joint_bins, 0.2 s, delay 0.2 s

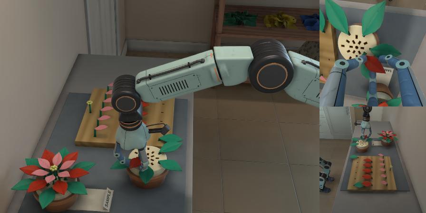R joints -3 52 50 -7 73 -62, 629 8 123, -8 -11 -99, 37 92 -13, 33, tips 0 -25 147, 21 13 147, -21 12 147. Torso joints 254. Base. Camera 514 913 976, 5 -81 -59, -100 -7 2

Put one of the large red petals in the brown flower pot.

128 128 128 128 128 128 56 128 128 128 129 128 127 126 128 129 128 128 128 128
